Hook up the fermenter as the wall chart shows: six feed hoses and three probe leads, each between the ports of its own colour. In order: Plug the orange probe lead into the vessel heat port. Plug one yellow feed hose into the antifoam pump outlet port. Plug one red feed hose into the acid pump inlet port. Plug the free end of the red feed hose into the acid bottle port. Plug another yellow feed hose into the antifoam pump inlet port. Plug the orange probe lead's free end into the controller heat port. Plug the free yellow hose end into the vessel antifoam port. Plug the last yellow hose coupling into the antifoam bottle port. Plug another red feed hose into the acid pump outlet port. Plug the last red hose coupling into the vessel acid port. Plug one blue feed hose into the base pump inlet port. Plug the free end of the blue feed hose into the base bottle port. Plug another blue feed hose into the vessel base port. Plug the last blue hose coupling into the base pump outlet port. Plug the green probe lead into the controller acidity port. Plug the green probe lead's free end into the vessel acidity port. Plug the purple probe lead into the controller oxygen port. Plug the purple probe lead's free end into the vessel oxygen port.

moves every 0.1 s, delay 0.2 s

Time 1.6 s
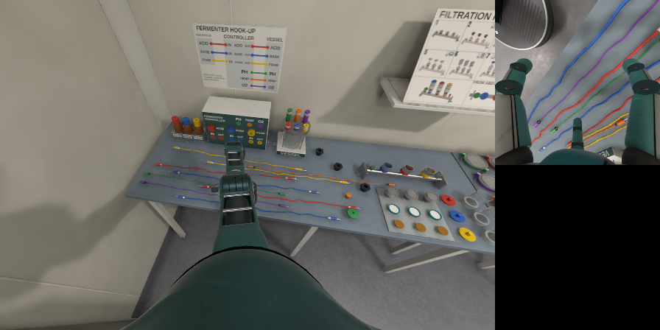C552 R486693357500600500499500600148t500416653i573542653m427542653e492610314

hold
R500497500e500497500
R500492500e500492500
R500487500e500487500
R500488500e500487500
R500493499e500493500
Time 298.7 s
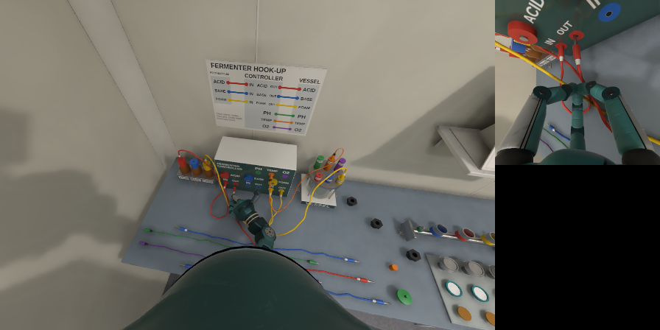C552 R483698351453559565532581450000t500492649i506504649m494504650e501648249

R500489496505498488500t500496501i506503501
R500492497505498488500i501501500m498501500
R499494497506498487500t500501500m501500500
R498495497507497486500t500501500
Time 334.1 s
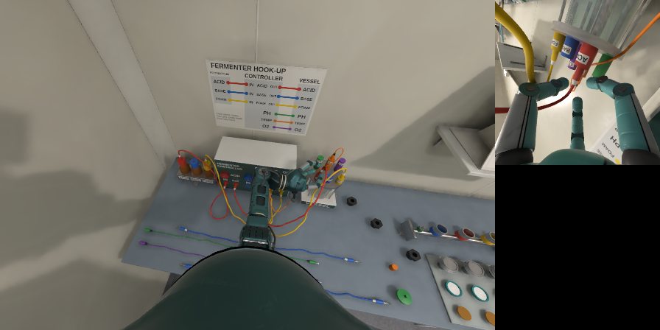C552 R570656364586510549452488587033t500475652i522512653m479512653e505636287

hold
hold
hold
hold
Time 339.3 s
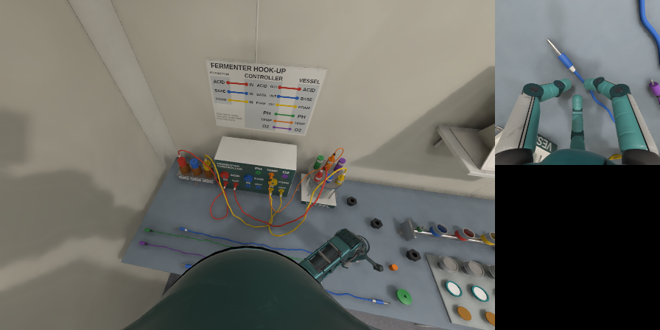C552 R596707296505600501402505481024t500479653i518510652m483510652e521644257

R501510500
R500508500
hold
R499504500t500503500i498499501m502499501
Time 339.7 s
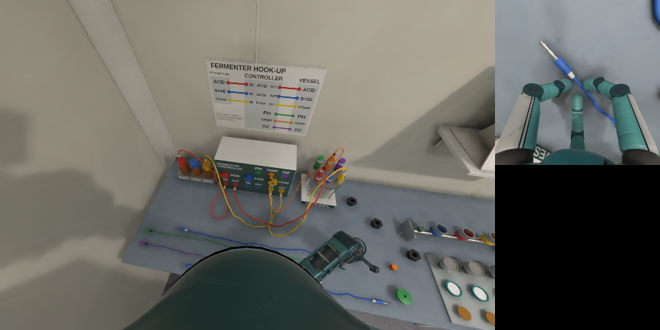C552 R597713296505600501402505482024t500479653i517510652m483510652e522643258

Rt500505500i497498501m503498501
Rt500505500
Rt500505500i496498500m504498500
Rt500505500i496498500m504497500
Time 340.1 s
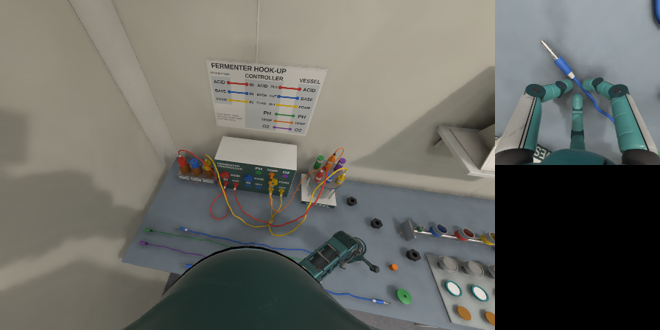C552 R597713296505600502402505482018t500483653i515509652m485509652e522643258

Rt500505500i496498500m504498500
Rt500505499i496498500m504498500
Rt500506499i496498500m504498500
Rt500506499i496498500m504498500
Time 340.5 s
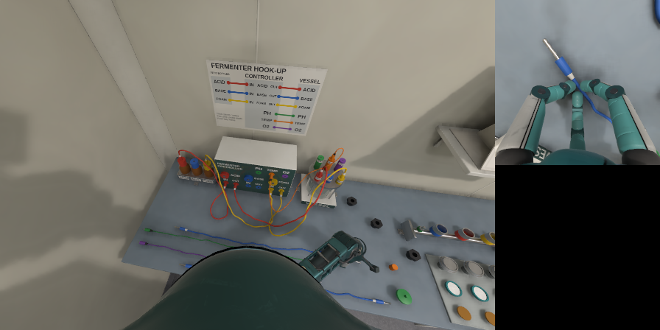C552 R597713296505600501402505482009t500488653i512507652m489506652e522643258

Rt500502499i496497500m504497500
Ri497498500m505497500
Ri499499499m506497499
Rm507496499
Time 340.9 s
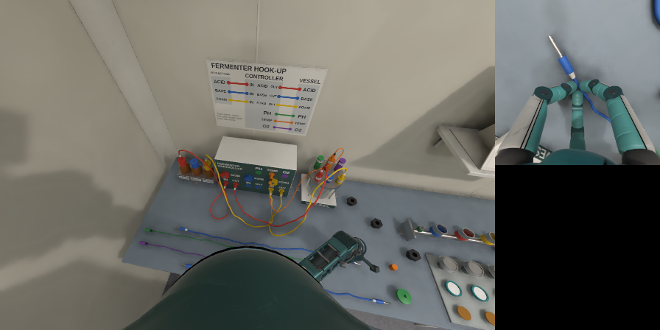C552 R597713296505600501402505482006t500489653i511506653m491505653e522643258

Ri497498498m503498498
R499506499499500500500t500509495i486492493m512493492
Rt500517490i477487485m520488484
R499504499t500522487i471483479m526485478
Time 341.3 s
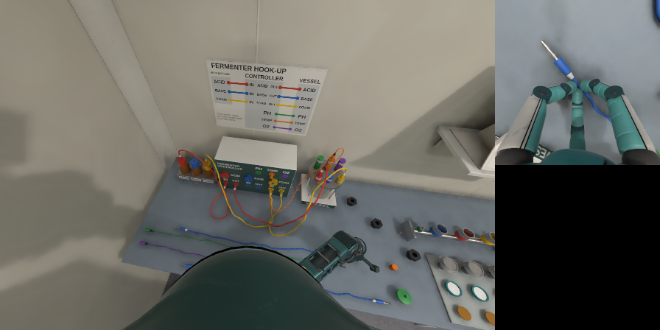C552 R597713296505600502402506482004t500489653i512507653m494504653e522643258

R500497500t500517489
R500488500
R500474500i473484480
R499467500
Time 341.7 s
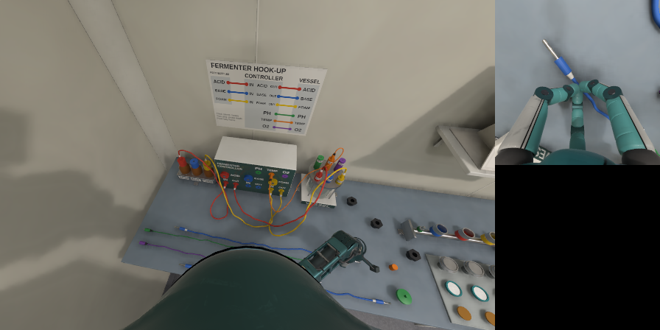C552 R597712296505600501402505482000t500495650i510506652m494503653e522643258

R499477500
hold
R500500500
hold
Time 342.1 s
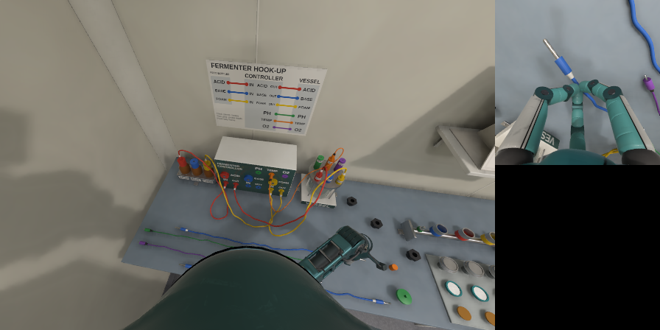C552 R597702296506600501402506482000t500495650i510506652m494503653e521644257

hold
hold
R500486503500499499500
R499472507499498498500
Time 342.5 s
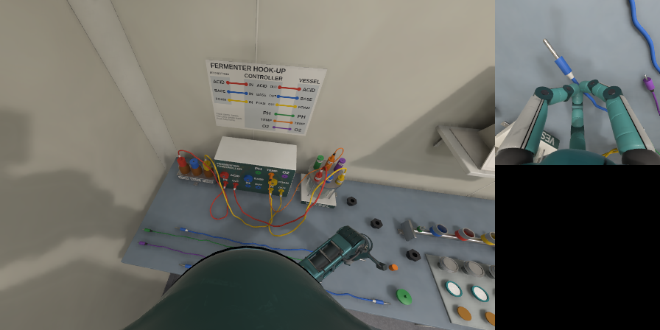C552 R597702296505600501402505482000t500495650i510506652m494503653e520644257

R496461509499497497500
R492455510499496496500
R487453511499495495500
R483454510498494495500
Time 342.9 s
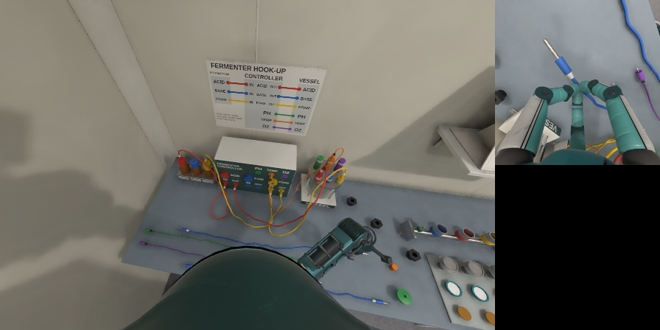C552 R596691298508600500403508479000t500495650i510506652m494503653e520644258

R478454510498494496500
R474457510498493496500
R469460510498492495500
R465464511498491494500
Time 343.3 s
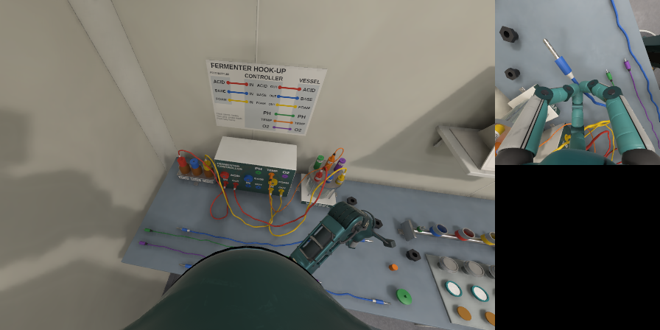C552 R588668304517599499406516469000t500495650i510506652m494503653e517644259

R461469513498490493500
R458475514497489493500
R456482516497487493500
R455488519496486492500
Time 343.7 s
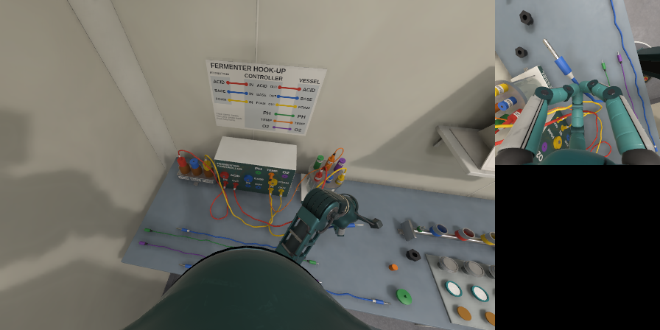C552 R574654308526596500413524458000t500495650i510506652m494503653e512645260

R455495520496485492500
R456500521496485492500
R458505521496485492500
R460509521496485492500
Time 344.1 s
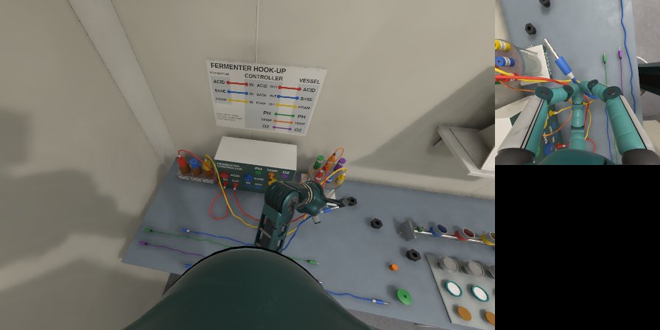C552 R553648317540592502429532437000t500495650i510506652m494503652e504646259

R461511519496484492500
R461513517496484492500
R462515514496485493500
R464517512496484493500
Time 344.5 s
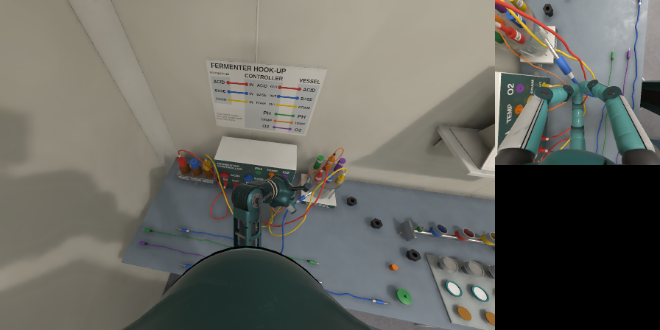C552 R535652326551586507451535420000t500495650i510506652m494503652e499647255

R465519510496484493500
R466520508496484494500
R469521506496484494500
R472524505496484493500
